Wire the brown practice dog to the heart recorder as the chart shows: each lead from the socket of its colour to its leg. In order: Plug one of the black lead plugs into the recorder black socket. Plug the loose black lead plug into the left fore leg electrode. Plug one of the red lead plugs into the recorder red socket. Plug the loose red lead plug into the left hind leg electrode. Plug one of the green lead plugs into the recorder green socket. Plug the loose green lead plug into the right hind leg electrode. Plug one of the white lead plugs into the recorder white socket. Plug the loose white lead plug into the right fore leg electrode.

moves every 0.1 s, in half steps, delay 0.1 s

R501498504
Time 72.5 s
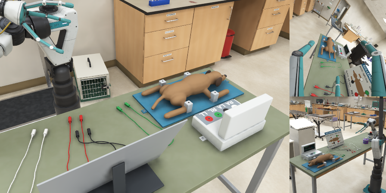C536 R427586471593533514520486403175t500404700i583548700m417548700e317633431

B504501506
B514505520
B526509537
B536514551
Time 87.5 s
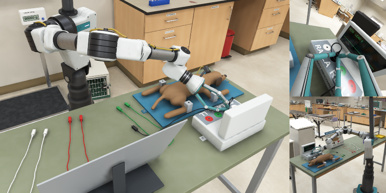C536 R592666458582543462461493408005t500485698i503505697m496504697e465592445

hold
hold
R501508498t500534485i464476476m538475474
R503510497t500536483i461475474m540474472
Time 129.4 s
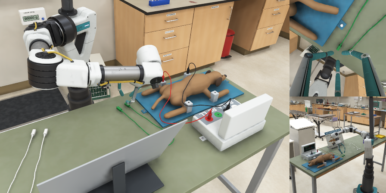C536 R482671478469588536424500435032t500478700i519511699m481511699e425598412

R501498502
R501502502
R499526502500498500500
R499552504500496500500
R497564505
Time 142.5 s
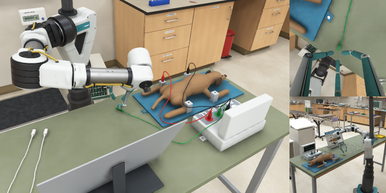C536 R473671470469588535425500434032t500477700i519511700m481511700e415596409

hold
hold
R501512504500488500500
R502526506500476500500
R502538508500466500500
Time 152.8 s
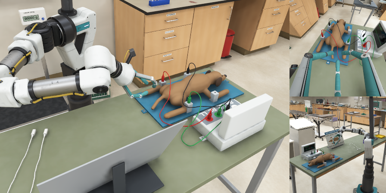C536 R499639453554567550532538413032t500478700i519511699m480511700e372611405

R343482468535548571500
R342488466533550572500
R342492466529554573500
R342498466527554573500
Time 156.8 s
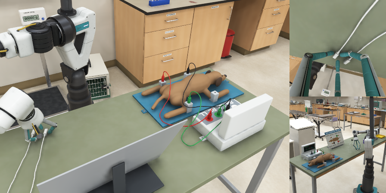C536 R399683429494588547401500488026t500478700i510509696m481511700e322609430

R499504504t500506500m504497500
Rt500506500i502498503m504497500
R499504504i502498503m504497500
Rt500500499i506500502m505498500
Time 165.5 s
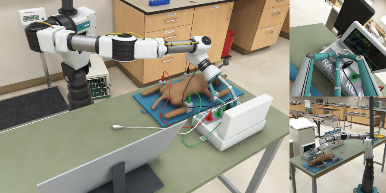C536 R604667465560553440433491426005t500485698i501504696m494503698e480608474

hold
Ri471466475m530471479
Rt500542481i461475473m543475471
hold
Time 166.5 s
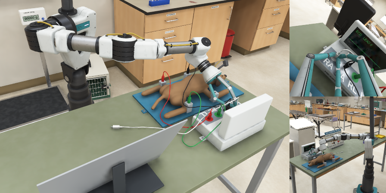C536 R604668465560552440434491426006t500485698i504506697m496505697e481608474

R502526491t500498500i498500499m495500501
R494500500t500499499i495499497m490501502
R481472507t500499500i495499498m488501503
R458436512t500493500i504503499m476506504
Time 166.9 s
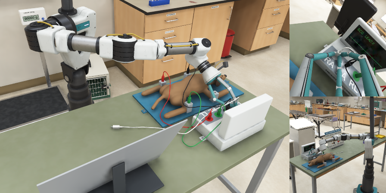C536 R603669465559554440433490426011t500482698i510508699m502505695e480608474

R432402516499500498500t500492501i508503501m473508505
R404384507500498508500i510503501m484506502
R386388495502498520500t500499501i506501501m498502501
R370400483502496535500t500503500m504500499
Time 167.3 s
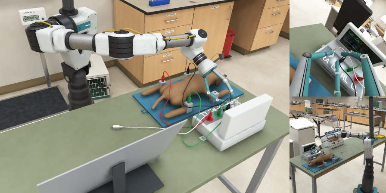C536 R593655466559555440434489426036t500474699i517511699m476512700e475595461

R360412478503494545500t500504500i502500500
R353426474503492555500
R352438470507490560500
R349450467511486566500
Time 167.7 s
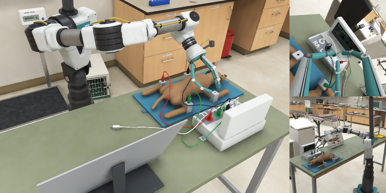C536 R571643462546568443441475423032t500478699i519511699m480512699e465583449

R349460467514484569500
R346470465516482570500
R346480465519480572500e442472450
R346490463522478571500e435456456
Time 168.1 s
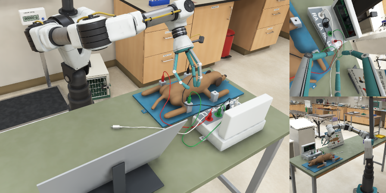C536 R545638457524584450459462417032t500478699i519511699m480512699e455578439

R348500463526476569500e432454459
R348508463530476568500e428456460
R350520462533476565500e431466462
R353534461536476560500e430476460
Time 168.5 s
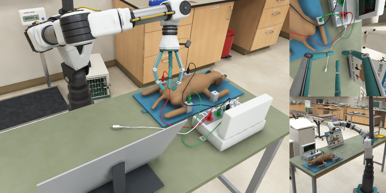C536 R519639451496593463485463408032t500478699i519511699m480512699e443571432

R356546463537478556500e434490459
R363564465538480552500e442522450
R372582468537480548500e451548446
R392600473535482542500e467566449
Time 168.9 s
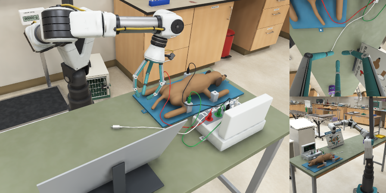C536 R495648445471593479506480402032t500478699i519511699m480512699e433571425

R413610479531486535500
R440608488522490525500
R465596494513494515500
R483566499506496507500
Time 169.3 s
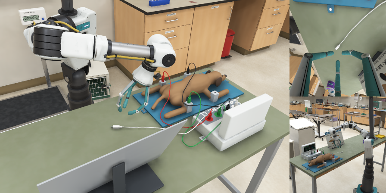C536 R481664442455589491516498401032t500478699i519511699m480512699e431582419

hold
hold
hold
hold
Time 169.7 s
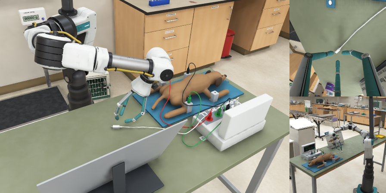C536 R479671442454588492517500401032t500478699i519511699m480512699e431585418

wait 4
R501498504
hold
hold
R481526493500514500500
R465552485500526500500
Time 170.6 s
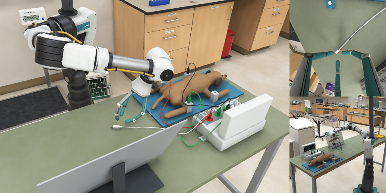C536 R479671442454588492516500401032t500478699i519511699m480512699e431585418

R462566484500526500500
R476560490
R491544498
R497530503
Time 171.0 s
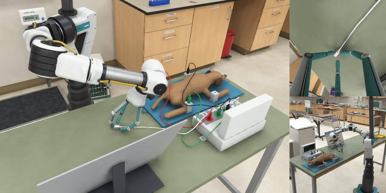C536 R475681439453588498505500400031t500478699i517511698m480512699e427591415

R499518502
Ri506501503
Rt500504500i503499503m503498500
Ri504499504
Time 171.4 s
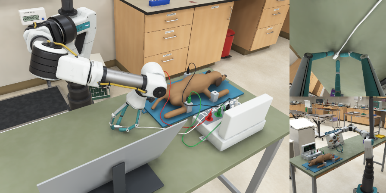C536 R475683440454589498504500400026t500478699i510509696m481511699e428592414

Rt500504500i504499504
Rt500504500i504499503m503498500
Rt500504500i503498503
Rt500504500i502498503m503498501
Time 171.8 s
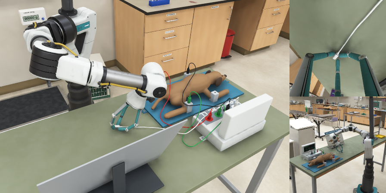C536 R475683440453588498504500400018t500482699i507507697m485509699e428592414

Rt500505500m503498501
Rt500499500i506500502m504498500
Rt500499500m505497500
Rm505497500
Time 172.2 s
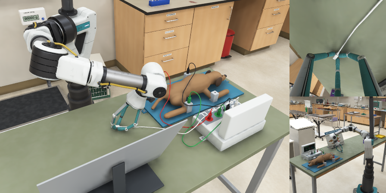C536 R475683440453588498504500400013t500483699i506506697m489506700e428592414

Rm504498500
Rt500504499i499497500m506497497
Rt500515495i486490494m518489491
Rt500526490i474483486m528482484
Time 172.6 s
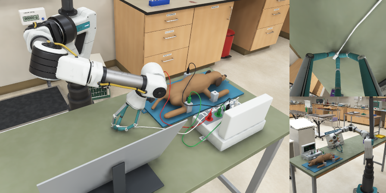C536 R475683440453588498504500400008t500483699i505505697m494505698e428592414

Rt500529489i471481484m528481484
Rt500528489i473481484
Rt500527490
hold
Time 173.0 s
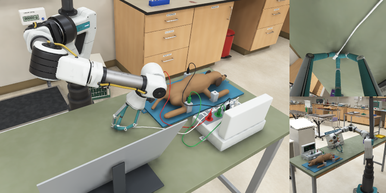C536 R474683440453588498504500400005t500485698i503504696m495504698e428592414

hold
R507474504
R519442507501498496500i475480485m527480485e502470508
R539400518509496487500t500524491i478482487m523482487e490454507
R556374528516494477500t500519493i485485491m516485491e487448506
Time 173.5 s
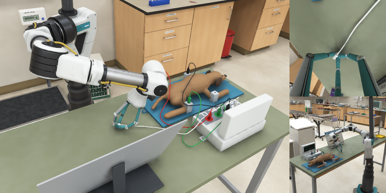C536 R477677440455589499505501400005t500484698i503504696m495504698e427588415

R575366537524490466500
R591370542528488461500
R606380549530486454500
R615390552531484449500
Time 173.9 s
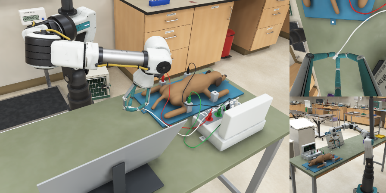C536 R492657447473596510513514402006t500484698i503504696m495504698e425582416

R622402556529482444500
R627414559530482439500e501508498
R634428559529482435500t500523492i481482489m519483490e505516496
R636438561526482432500t500525490i478480486m522481487
